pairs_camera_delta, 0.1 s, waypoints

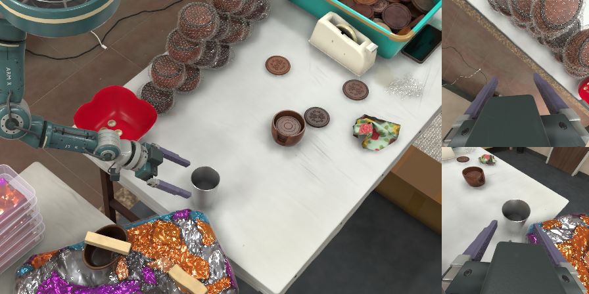R -88 77 1801, 75 35 56, 5 81 -58, 80. L -117 -528 2051, -7 58 81, 9 81 -58, 80. Camera 1613, 7 -58 -81

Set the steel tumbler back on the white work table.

R: position x=-29 y=-19 z=-30 rotation rx=-0.2 ry=-0.3 rz=-0.4 grip=+1 | L: position x=+0 y=+0 z=-1 rotation rx=+0.1 ry=+0.1 rz=+0.0
